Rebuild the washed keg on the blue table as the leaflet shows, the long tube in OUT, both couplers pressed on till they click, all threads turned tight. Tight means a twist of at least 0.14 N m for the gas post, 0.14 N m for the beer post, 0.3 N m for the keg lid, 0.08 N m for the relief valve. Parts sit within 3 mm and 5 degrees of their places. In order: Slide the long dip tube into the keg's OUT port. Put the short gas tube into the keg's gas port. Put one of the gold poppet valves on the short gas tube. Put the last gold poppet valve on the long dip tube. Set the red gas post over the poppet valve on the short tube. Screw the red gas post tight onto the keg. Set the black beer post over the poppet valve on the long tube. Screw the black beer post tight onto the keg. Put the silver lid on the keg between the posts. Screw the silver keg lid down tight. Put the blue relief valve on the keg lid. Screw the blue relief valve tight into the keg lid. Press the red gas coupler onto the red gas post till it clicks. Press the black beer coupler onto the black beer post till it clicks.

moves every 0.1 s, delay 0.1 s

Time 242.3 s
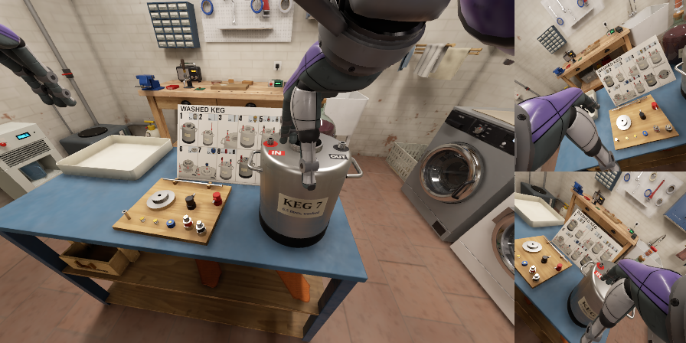C536 R513532305500600500492500600096t515488623i521606624m504606625r487607622e590500283 L420518312500600500509500400096t515512623i521394624m504394625r487393622e381514242 E495536

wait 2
Li501500500r500511501
Li502500500m501500500r500542494
Li502500500m502500500r502563467
Lr503551448
Lr503524456
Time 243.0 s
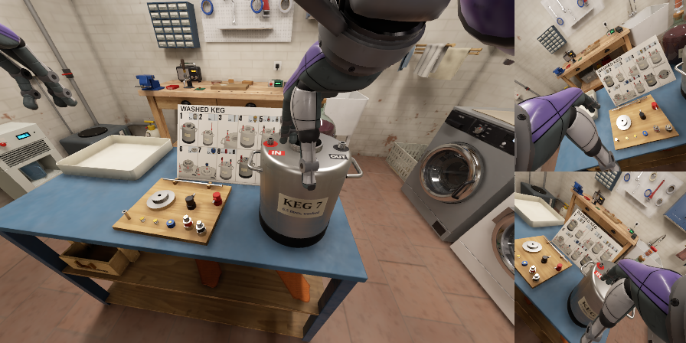C536 R513532305500600500492500600096t515488623i521606624m504606625r487607622e590500283 L420518312500600500509500400096t515512623i523394624m505394625r488449603e381514242 E495536

Lr501504478
Lr500500492
Lr500499496
hold
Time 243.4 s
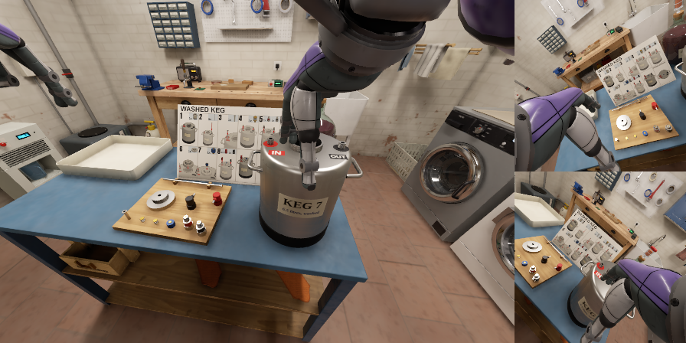C536 R513532305500600500492500600096t515488623i521606624m504606625r487607622e590500283 L420518312500600500509500400096t515512623i523394624m506394625r490460568e381514242 E495536

Ri501500500r500489501
Ri502500500m501500500r500458494
Ri502500500m502500500r502437467
Rm502500500r503449447
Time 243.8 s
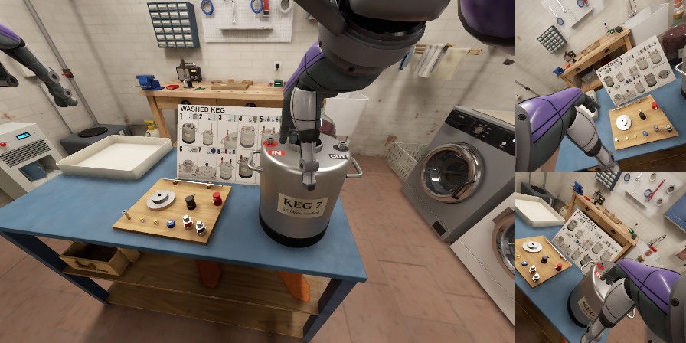C536 R513532305500600500492500600096t515488623i523605624m505606625r488563614e590500283 L420518312500600500509500400096t515512623i523394624m506394625r490460567e381514242 E495536

Rr502478457
Rr501496479
Rr500499493
Rr500500495
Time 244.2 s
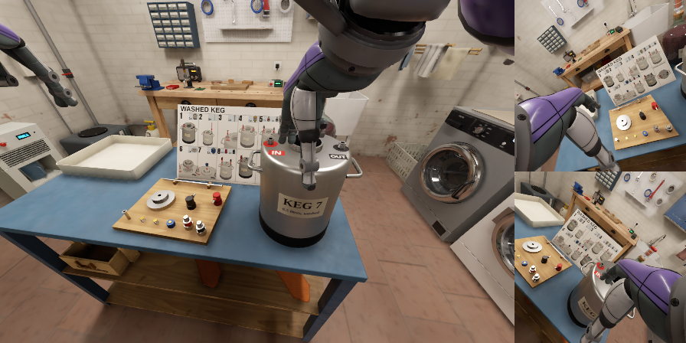C536 R513532305500600500492500600096t515488623i523606624m506606625r490539570e590500283 L420518312500600500509500400096t515512623i523394624m506394625r490460567e381514242 E495536

R500497500e498503504 L500497500e500502504
R500490499e495505509 L500490499e502502510
R500483500e493502511 L500482499e504499514
R500477500e492497509 L500476500e505494516
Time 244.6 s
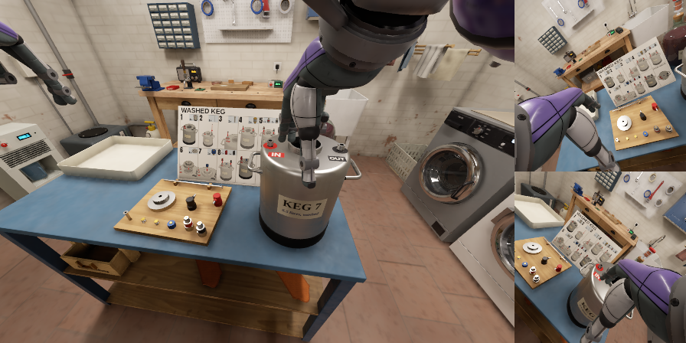C536 R513531305500600500491500600096t515488623i523606624m506606625r490540566e589503285 L420517312500600500509500400096t515512623i523394624m506394625r490460567e381516245 E495536

R500476500501500500500e493493507 L500476500501500500500e506492514
R500478500e494491505 L500478500e505490512
R500479500e496488503 L500479500e505488510
R500478500e495487502 L500478500e506487511
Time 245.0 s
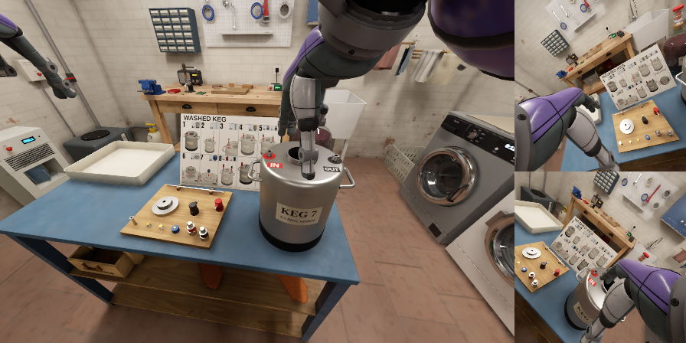C536 R513529307500600501492499600096t515488623i523606624m506606625r490540566e586510291 L420515314500600501508501400096t515512623i523394624m506394625r490460567e383522253 E495536

R500482500e496490502 L500483501e506490510
R500489501499500500500e497494503 L500489501499500500500e505494509
Re498499503 L500497501e502499506
hold
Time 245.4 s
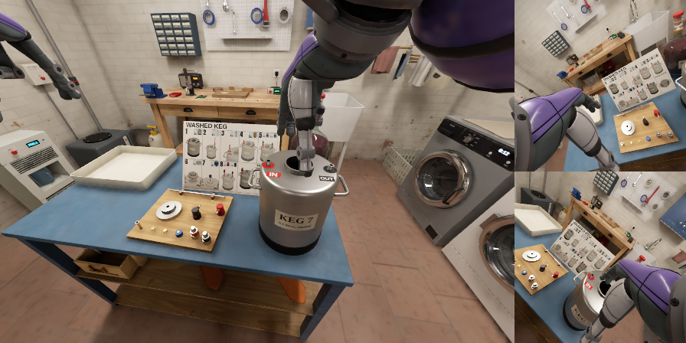C536 R513531309500600500491500600096t515488623i523606624m506606625r490540566e584513294 L419517316501600500508500400096t515512623i523394624m506394625r490460567e385526259 E495536

R500502500
hold
hold
E503501
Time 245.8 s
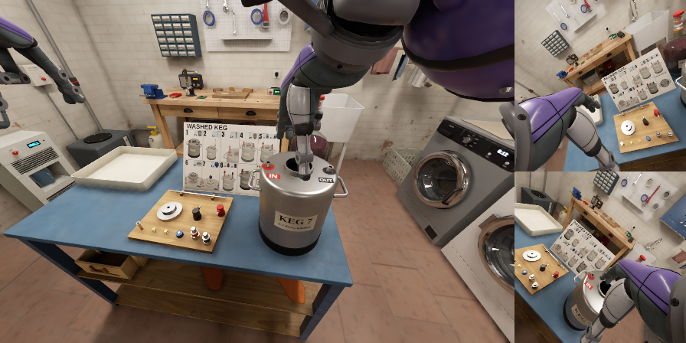C536 R513532309500600500491500600096t515488623i523606624m506606625r490540566e584514294 L419518317500600500508500400096t515512623i523394624m506394625r490460567e386527259 E495536

E521506
E549514
E575521
E583523
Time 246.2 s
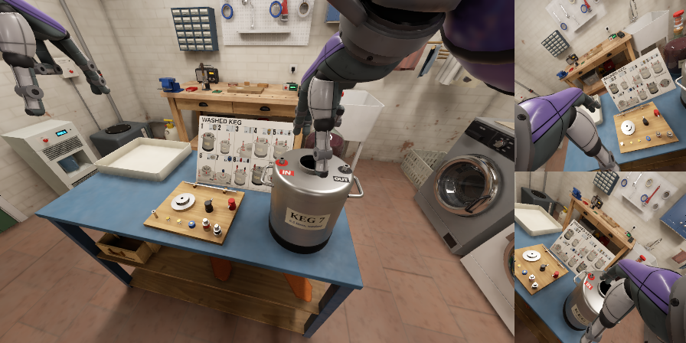C539 R526531306500600500508500600096t515488623i523606624m506606625r490540566e593513280 L435517329500600500492500400096t515512623i523394624m506394625r490460567e392526278 E505539

E569519
hold
hold
hold
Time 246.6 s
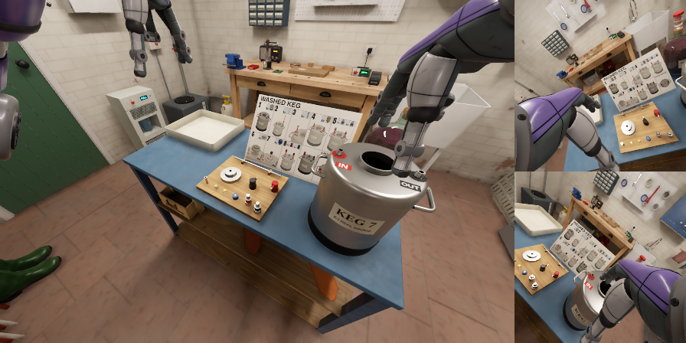C542 R543530299500600500530500595096t515488623i523606624m506606625r490540566e602512258 L459516342500600500470500405096t515512623i523394624m506394625r490460567e406524302 E518542

hold
hold
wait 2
B503499496
B513493483
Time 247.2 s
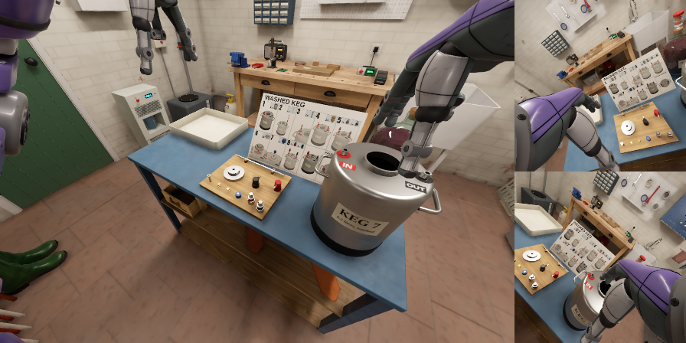C542 R543529299500600500531500595096t515488623i523606624m506606625r490540566e602512257 L460516342500600500469500405096t515512623i523394624m506394625r490460567e407524303 E518543

B526486465
B536480451
B541478445
B537480451
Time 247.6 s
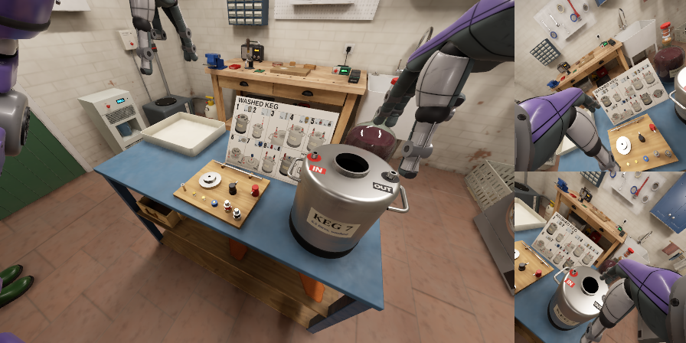C542 R543529298500600500531500595096t515488623i523606624m506606625r490540566e599512257 L460516342501600500469500405096t515512623i523394624m506394625r490460567e403524299 E519543

B526486465
L496498496 B511494484
hold
R496498497
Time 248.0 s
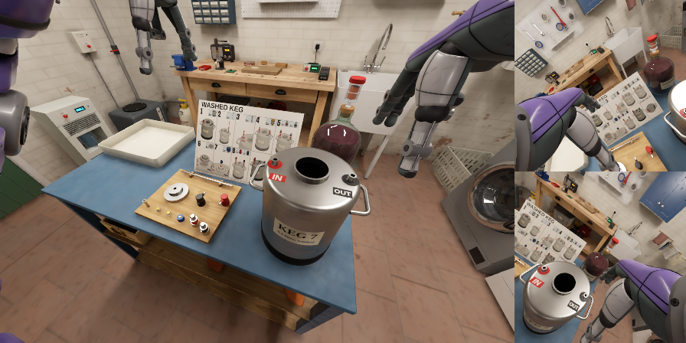C542 R543530299499600500531500595096t515488623i523606624m506606625r490540566e602512256 L460516342500600500469500405096t515512623i523394624m506394625r490460567e406524302 E518543

L499500499500500500500
hold
hold
L499499500
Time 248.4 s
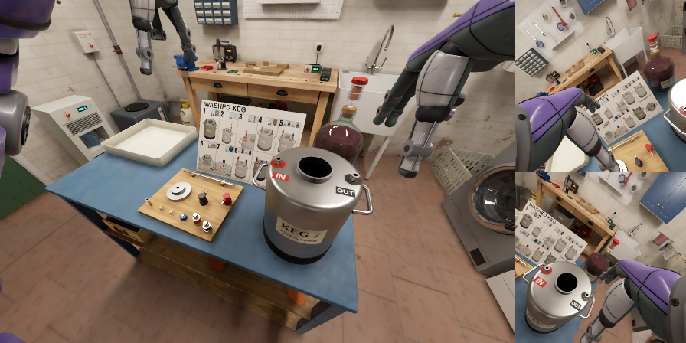C542 R543529299500600500531500595096t515488623i523606624m506606625r490540566e602512257 L460516342500600500469500405096t515512623i523394624m506394625r490460567e407524303 E518543

hold
hold
hold
L500501501
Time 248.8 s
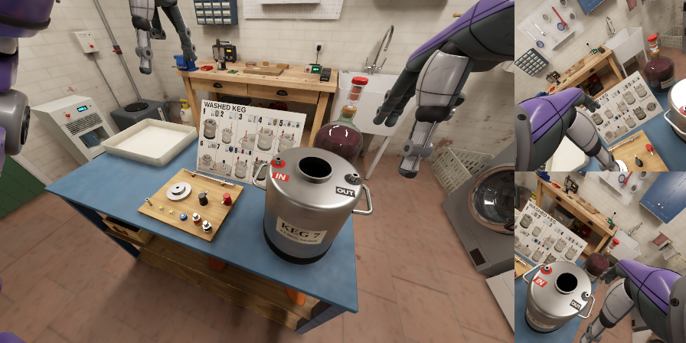C542 R543529299500600500531500595096t515488623i523606624m506606625r490540566e602512257 L460516342500600500469500405096t515512623i523394624m506394625r490460567e407524303 E518543

L501507505
L503518514e492505495
L504532524e487506491
L502545530501501500500e485509489
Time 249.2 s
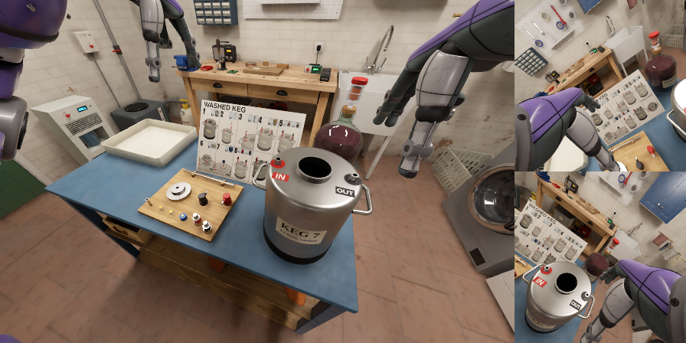C542 R543529299500600500531500595096t515488623i523606624m506606625r490540566e602512257 L461521346500600500469500405096t515512623i523394624m506394625r490460567e406525302 E518543

L499557532e482511486
L494564530501501500500e480510483
L489567524500502500500e479510481
L487560516e483508483
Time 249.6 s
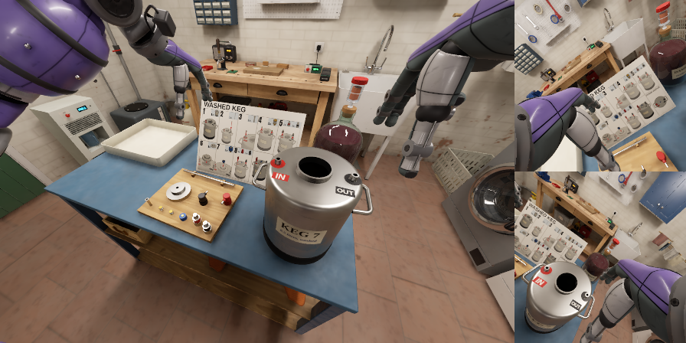C542 R543529298500600500531500595096t515488623i523606624m506606625r490540566e602512257 L459546360499600500467500406096t515512623i523394624m506394625r490460567e398529296 E518543

L488548509500501499500e487507486
L491532504e491504490
L495516502
hold
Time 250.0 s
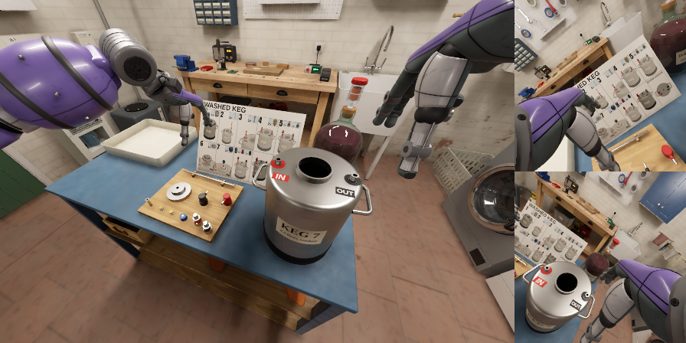C542 R543530299500600500531500595096t515488623i523606624m506606625r490540566e602512257 L455565363500600499466499406096t515512623i523394624m506394625r490460567e393532290 E518543

L500499500
hold
Rt500501500i500497501m500499500 L500501500t500499500i501503501m500501500
R508501498501499501500t500506501i500490501m500493500e508500489 L499516505t500494501i500510501m500507500
R519501495503499502500t500512501i500486501m500488500e520501473 L497537513500501500500t500489501i500515501m500512500
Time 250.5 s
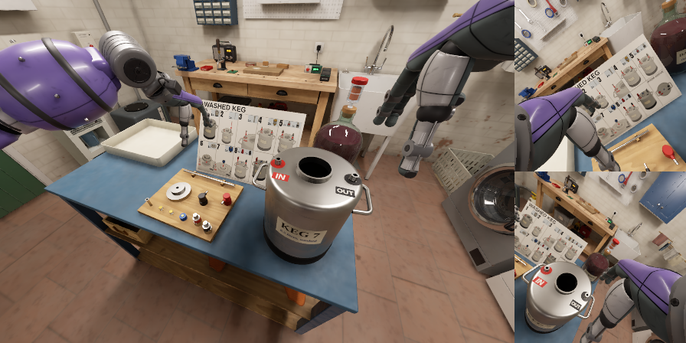C542 R544529299500600500531500595096t515488623i523604625m506606625r490540566e602512257 L455565364500600500466500406096t515512623i524396625m506394625r490460567e393533290 E518543

R527501493504499503500t500514501i501488500m500488500e526500460 L497550516t500486501i500512500m500512500
R530502493504498504500t500512500i501489500m500488500e526506456 L497552515501501500500t500487500i500511500m500512500
R532502492504497504500t500511500i500489500m500488500e524512455 L496553513t500488500i500511500m500512500
R532502492504498504500t500513500i500489500m500488500 L497554511t500487500i500512500m500512500
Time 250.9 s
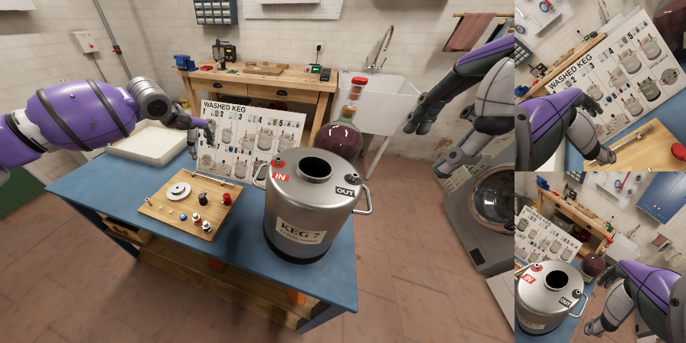C542 R555530296495600506529496596069t515504624i524587626m506590625r490540566e612513242 L453586370500600500465500406069t515495624i523413626m506410625r490460567e394537291 E518543

R532502492505498504500t500513500i500489500m500488500 L498553508500501500500t500487500i500511500m500512500
R532503493504498503500t500511500i500488500m500488500 L499551505t500489500i500512500m500512500
R532502493504498503500t500510500i500493500m500488500 L499542503t500491500i500512500m500512500
R531502492505498504500t500508500i500494500m500495500 L499532501t500491500i500506500m500512500
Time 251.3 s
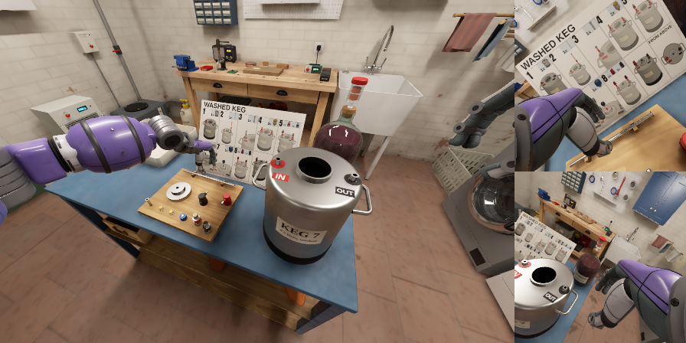C542 R569531293489599512526491596040t515519624i524572626m506575625r490540566e620520223 L452609373500600499464499407039t515481624i523428626m506425625r490460567e397545293 E518543

R531502492505498504500t500503500m500495500 L500519500t500491500i500505500m500505500
R532502492504498504500t500503500 Lt500497500m500504500
R531502492504498504500t500504499i500496499m500496499r500500499 Lt500499500i500501500m500501500
R532502493505498503500t499500500i500499500m500499500r501500500 Lt500493498i500505499m500506499r500500498
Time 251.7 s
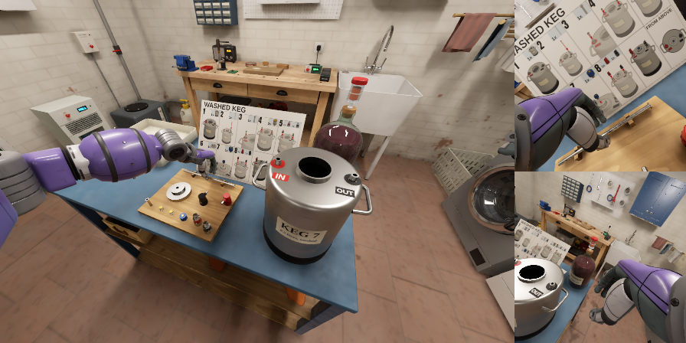C542 R584532289482596519523485596027t515525624i524568625m506568625r490540566e621527200 L452616373500600500464500407024t515473625i523435626m506434625r490460567e398548294 E518543

R531502493505498503500t500501500r501500500 Lt500499500i500501500m500501500r500500499
R532503492504498504500r500500501 Lt500499500i500499500
R529502493504499504500 Li500498500r500500501
R523502495503499503500
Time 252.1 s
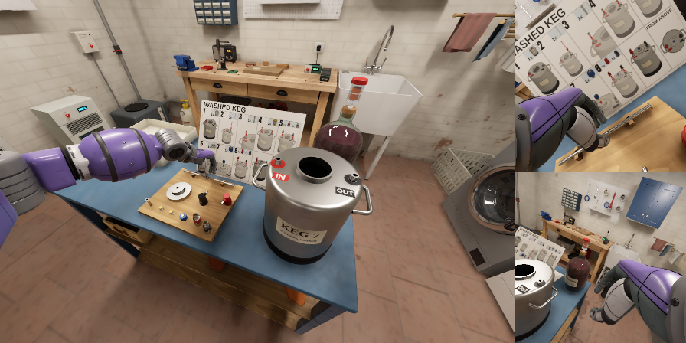C542 R596533287477594524521481596026t515526624i524567626m506568625r490540566e619528189 L452616373500600500464500407021t515471624i523436625m506436625r490460565e398548294 E518543

R513502497502499501500
R505501499
hold
R500499500
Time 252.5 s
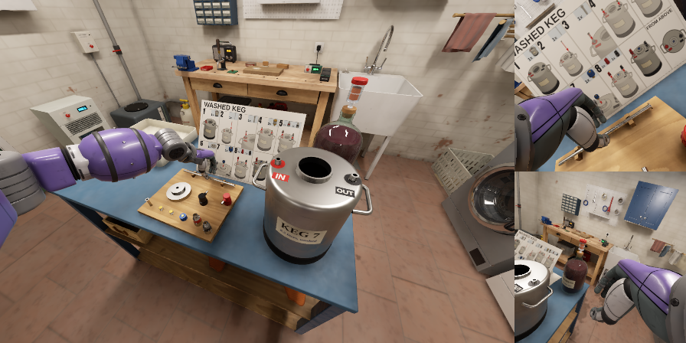C542 R601533286475593527521478595026t515526624i524567626m506568625r490540567e617528183 L452616373500600500464500407021t515471624i523435625m506435625r490460566e398548294 E518543

hold
L500505501
L501511502
L501515501e504503503
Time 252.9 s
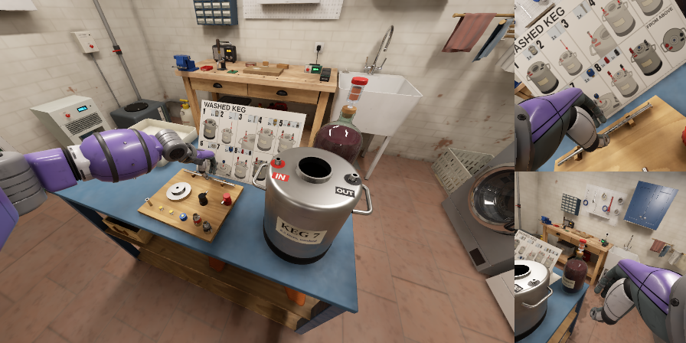C542 R601533286475593527521478595026t515526624i524567626m506568625r490540567e617528183 L452618374500600500464500407021t515471624i523435625m506435625r490460566e399549294 E518543

L500516500e504503503
L500514500
L500512500
L500508500
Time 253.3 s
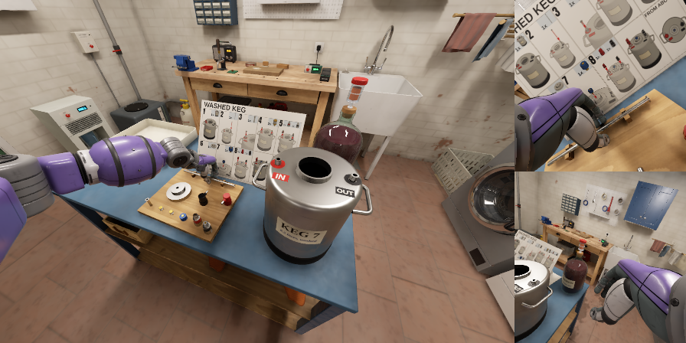C542 R601533286475593527521478595026t515526624i524567626m506568625r490540567e617528183 L453624374500600500464500407021t515471624i523435625m506436625r490460566e401551295 E518543

hold
L500505500
Lm501500500
hold
L500501499
L500497499m500501500
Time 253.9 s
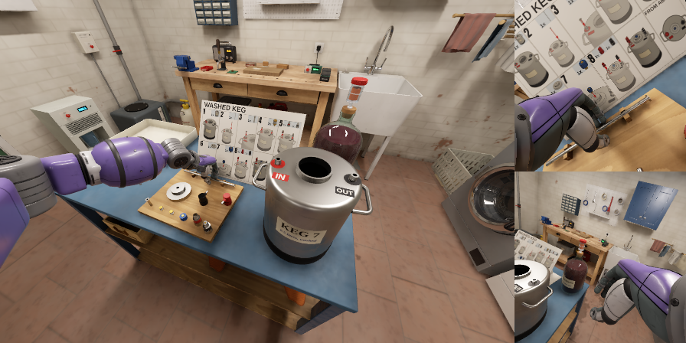C542 R601533286475593527521478595026t515526624i524567626m506568625r490540567e617528183 L453624374500600500464500407021t515471624i523435625m507436625r490460566e401551295 E518543

L500496500t500496500i500504500m500505500
hold
Lt500496500i500505500m500505500
Lt500496500i500505500m500505500
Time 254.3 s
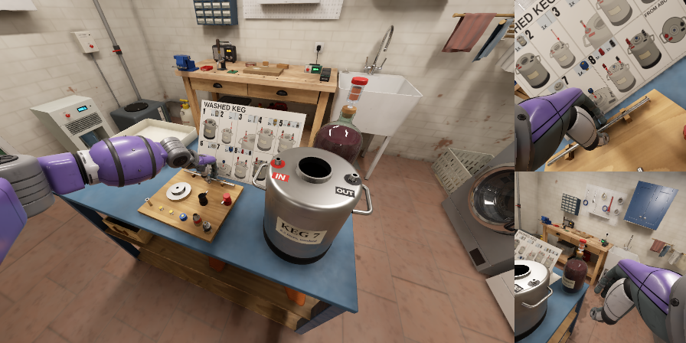C542 R601533286475593527521478595026t515526624i524567626m506568625r490540567e617528183 L453623374500600500464500407013t515467624i524439625m507440625r490460566e400551295 E518543

Li500505500m500505500
Lt500496500i500505500m500505500
Lt500496500i500505500m500501500
Lt500496500i500501500
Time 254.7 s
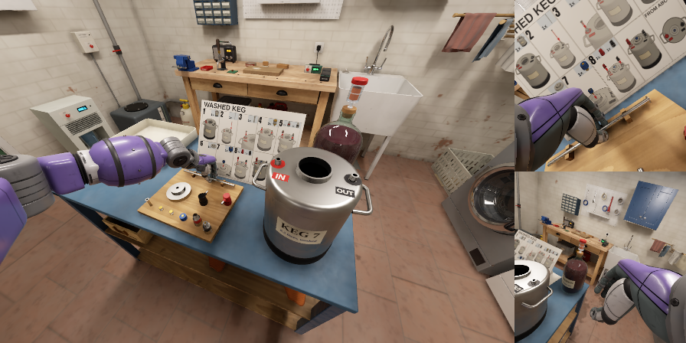C542 R601533286475593527521478595026t515526624i524567626m506568625r490540567e617528183 L453623374500600500464500407006t515464624i524444626m507444626r490460566e400550295 E518543

L500500499t500497499i499502499m499504498r500500499
Lt501493497i499504498m499507497r500500497
L500498500i499505498
L500495500r500500497
L500490500r500500497
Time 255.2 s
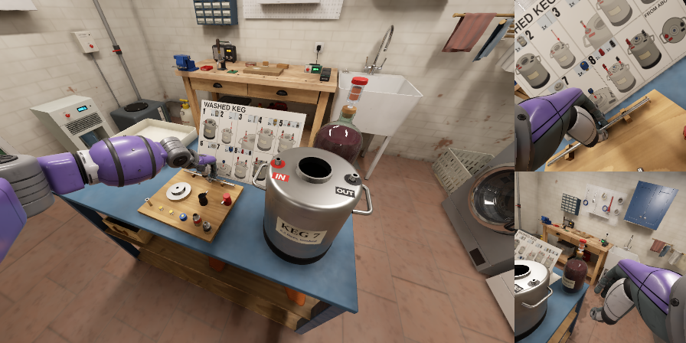C542 R601533286475593527521478595026t515526624i524567626m506568625r490540567e617528183 L453622374500600500464500407004t515463624i524444626m506444626r490460564e400550295 E518543

L499487500m500504498r500500497
L500486500r500500497
L500484500
L500488500t500493498r500499497
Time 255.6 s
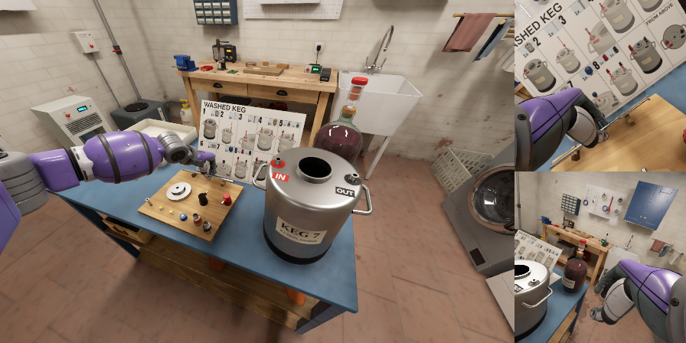C542 R601533286475593527521478595026t515526624i524567626m506568625r490540567e617528183 L453618374500600500464500407004t515464624i524445625m507445625r490460560e399549294 E518543

hold
hold
L500488500r499499499
L500475500
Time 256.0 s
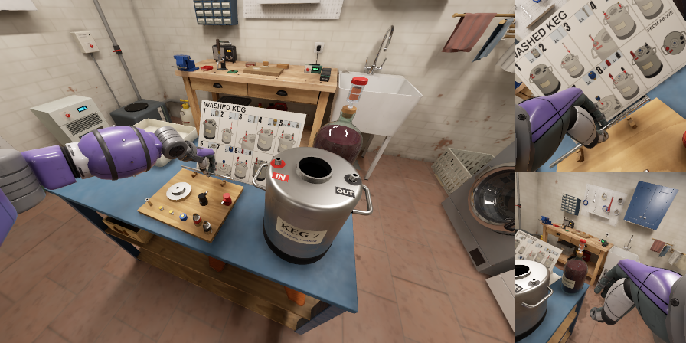C542 R601533286475593527521478595026t515526624i524567626m506568625r490540567e617528183 L453615374500600500464500407004t515464624i524445625m507445625r490459557e398548294 E518543

L501462500500500499500
L502454499498501497500
L504452497495502492500
L506451496492503487500e496483499
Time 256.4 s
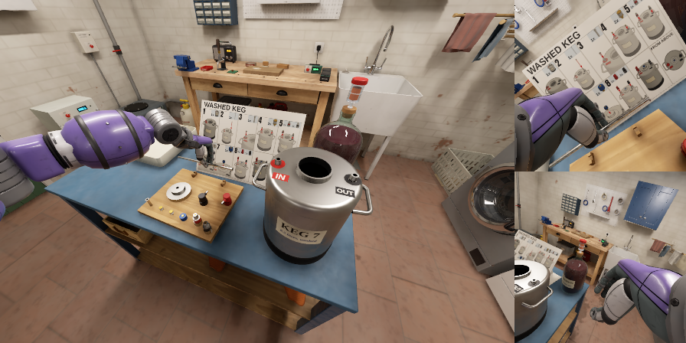C542 R601533286475593527521478595026t515526624i524567626m506568625r490540567e617528183 L453600374502600499463500407004t515464624i524445625m507445625r489458557e396543293 E518543

L509453494491503484500e497486499
R500500500 L512454492491503484500
L515455490491504484500
L517457488491504484500
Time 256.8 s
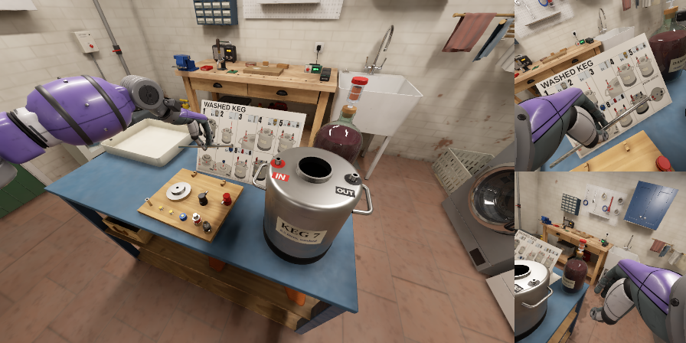C542 R601533286475593527521478595026t515526624i524567626m506568625r490540567e617528183 L458579370523596487459497409004t515464624i524445625m507445625r489458557e395537293 E518543

L519457488490504484500
L519458488490503484500
L519459488491503484500
L519458488491504484500
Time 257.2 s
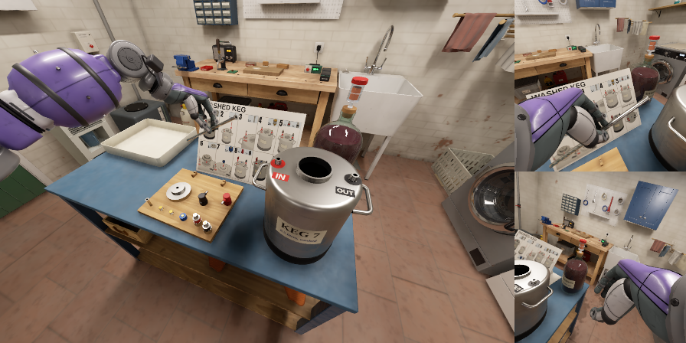C542 R601533286475593527521478595026t515526624i524567626m506568625r490540567e617528183 L467557364546584471453495412004t515464624i524445625m507445625r489458557e397535295 E518543

L520459487490504484500e506494506
L522461486490503484500
L525464484491503484500
L529466483491504484500
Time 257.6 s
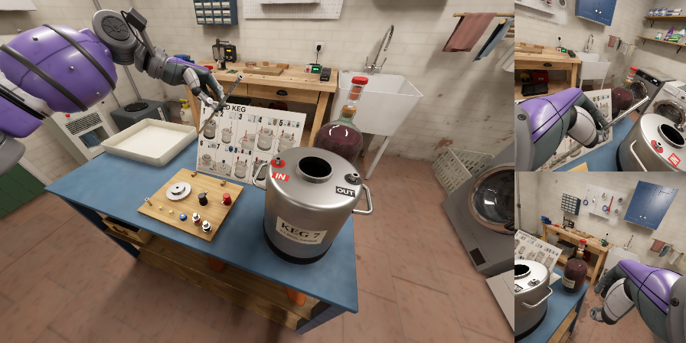C542 R601533286475593527521478595026t515526624i524567626m506568625r490540567e617527183 L477539357562566457447495415004t515464624i524445625m507445625r489458557e399533297 E518543

L532471481491504484500
L534475480491503484500
L537480479491503484500
L540484478491504484500e507508505
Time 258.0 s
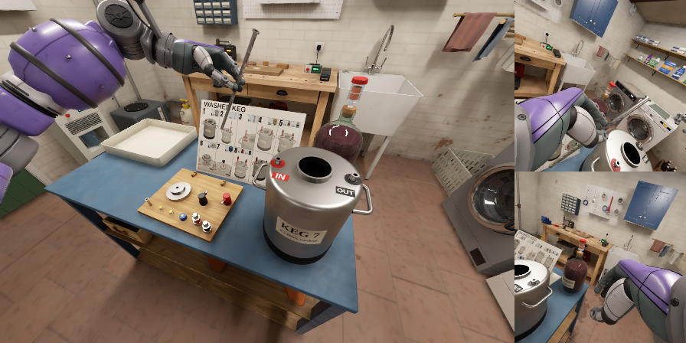C542 R601533286475593527521478595026t515526624i524567626m506568625r490540567e617528183 L490527350572546448442497418004t515464624i524445625m507445625r489458557e401535299 E518543

L541489477490504483500e508511505
L542493476490503483500e510515506
L542498477491503484500
L544501475491503485500
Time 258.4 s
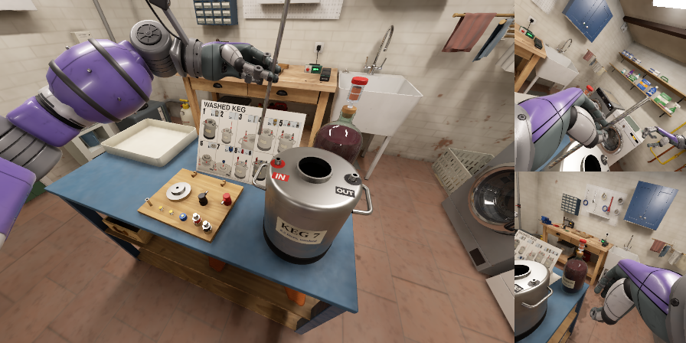C542 R601533286475593527521478595026t515526624i524567626m506568625r490540567e617528183 L508521340577520439438501422004t515464624i524445625m507445625r489458557e405540301 E518543

L543501476494502490500e521521509
L546501474497501494500
L546500474
L546500474
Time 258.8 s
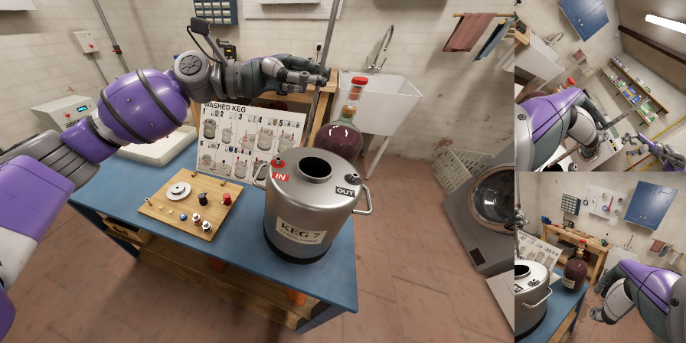C542 R601533286475593527521478595026t515526624i524567626m506568625r490540567e617528183 L530520327576501435435504424004t515464624i524445625m507445625r489458557e417548307 E518543

L542501476
L537504479
L525508486
L513511492
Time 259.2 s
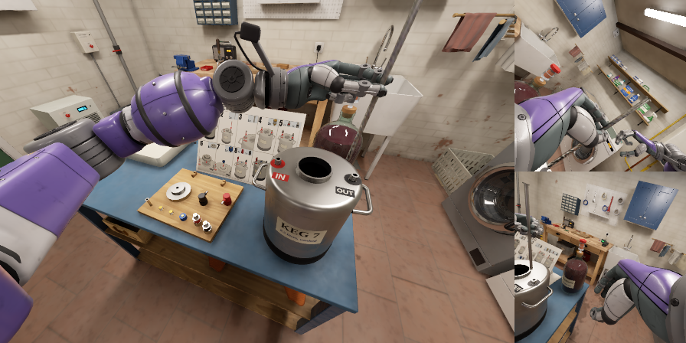C542 R601533286475593527521478595026t515526624i524567626m506568625r490540567e617528183 L546521318576501435435505424004t515464624i524445625m507445625r489458557e425545311 E518543

L505508497
hold
hold
hold
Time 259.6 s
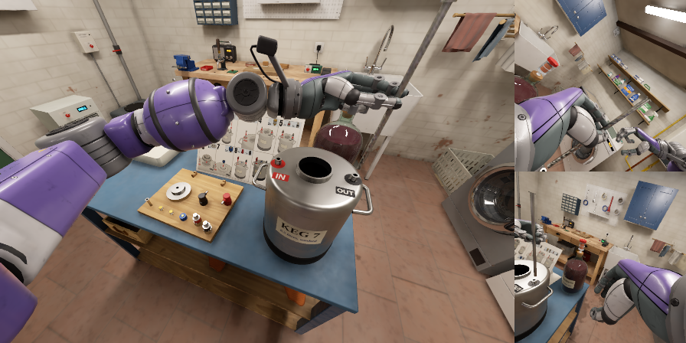C542 R601533286475593527521478595026t515526624i524567626m506568625r490540567e617528183 L550524316576501435435504424004t515464624i524445625m507445625r489458557e427545312 E518543

L500502501499500501500e499496500
L501505501498500502500e500494501
L501506501498500502500
L501505501499500502500
